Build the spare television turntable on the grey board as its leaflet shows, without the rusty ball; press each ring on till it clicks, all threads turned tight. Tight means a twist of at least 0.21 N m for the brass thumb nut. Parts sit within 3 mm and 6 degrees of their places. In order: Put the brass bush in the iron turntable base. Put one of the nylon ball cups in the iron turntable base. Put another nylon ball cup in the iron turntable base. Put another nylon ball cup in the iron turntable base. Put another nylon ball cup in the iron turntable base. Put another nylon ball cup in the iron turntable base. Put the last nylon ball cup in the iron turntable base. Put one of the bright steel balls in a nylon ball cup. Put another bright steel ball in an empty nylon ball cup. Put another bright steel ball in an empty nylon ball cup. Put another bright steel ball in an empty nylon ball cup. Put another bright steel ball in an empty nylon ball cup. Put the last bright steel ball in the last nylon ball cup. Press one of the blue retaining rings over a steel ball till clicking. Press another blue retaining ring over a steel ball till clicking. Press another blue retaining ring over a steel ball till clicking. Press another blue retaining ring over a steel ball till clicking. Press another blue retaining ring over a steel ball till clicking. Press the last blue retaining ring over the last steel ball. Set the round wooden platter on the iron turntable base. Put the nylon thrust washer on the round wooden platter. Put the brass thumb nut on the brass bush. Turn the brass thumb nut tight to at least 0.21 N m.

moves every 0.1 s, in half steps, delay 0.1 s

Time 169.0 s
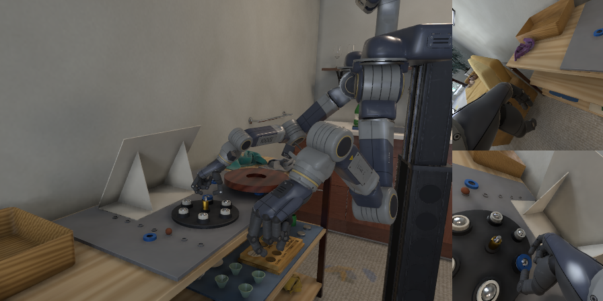C512 R483601536499600500400499504016t517525607i517568608m506543574r490540565l479539559e568551589 L522579401500600501593499537026t514474625i523433626m507433626r491460566l479461559e594574447

R502500499t499495499i500497499
R502502499t499494500i500498500
R503502501t501500500
R503502501t501503500
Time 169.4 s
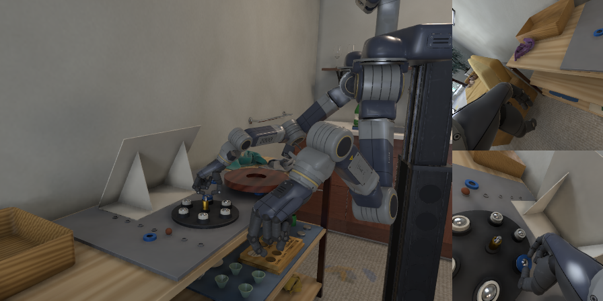C512 R483601535500600500400500504013t517526606i518563608m506543574r490540566l479539560e568551589 L522579401500600501593499537026t514474625i523433626m507433626r491460566l479461559e594574447

R503506501t500505500
R503512501t500502499i501497499
R503518501t500501500i500500499
R505522503t500501499i500501500
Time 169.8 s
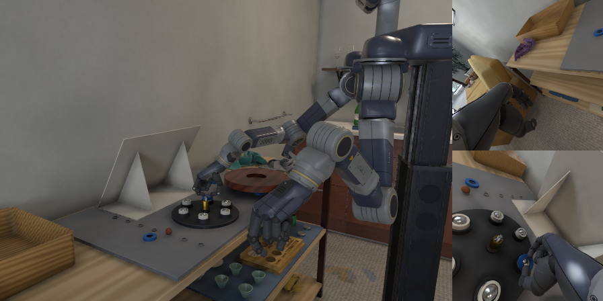C512 R483603535499600499400499504008t517530606i518562607m506543574r490540566l479539560e569552588 L522579401500600501593499537026t514474625i523433626m507433626r491460566l479461559e594574447

R505526503
R505526503501500497500i500500501
Rt501502500i500497500m500500498r500500499l500500499
Rt501505500i501494499m500500497r500500497l500500497
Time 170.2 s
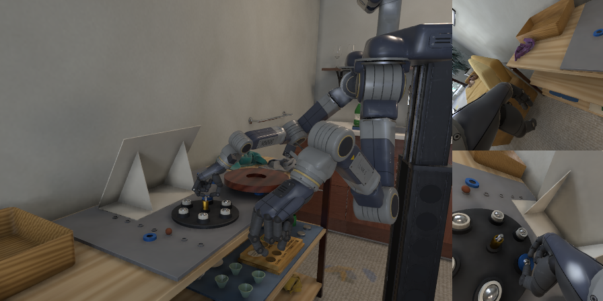C512 R483604535498600499400498504007t517531604i518563606m506543574r490540566l479539560e569552588 L522579401500600501593500537026t514474625i523433626m507433626r491460566l479461559e594574447

Rt501506499i501493498m500500497l501500497
Rt501504500i501495500m500500497r500500497
Rt501501502i500499502m500500497r500500497l501501497
R506516504t501499503i499502503l500500498
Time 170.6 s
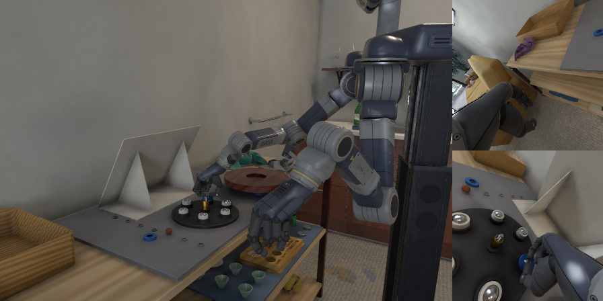C512 R483604535498600499400498504001t517535602i519558603m506543570r490540562l479539557e569552588 L522579401500600501593499537026t514474625i523433626m507433626r491460566l479461559e594574447

R505506503t501496503i499504503m500500501r500500501l501500500
R506490504t500494503i498507504m500499503r500501503l500500502
R504466505t500493503i499508504m500500505r500500504l500500502e493488511
R506444519t500494502i499507502m500500502r500500503l500500502e495484523
